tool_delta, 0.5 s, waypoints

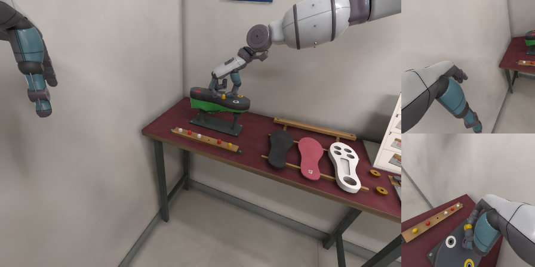R 106 340 749, 2 100 -1, -100 2 4, 3, tips 23 40 133, 27 72 135, 9 55 79. L -292 161 351, 0 100 0, 51 0 -86, 119, tips 21 13 152, 30 -130 154, 6 -130 154. Base. Camera 497, 2 58 82, 100 -4 0

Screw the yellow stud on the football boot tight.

R500498500499499550497t502506498i501495498m500500500 L500500500 B500500500
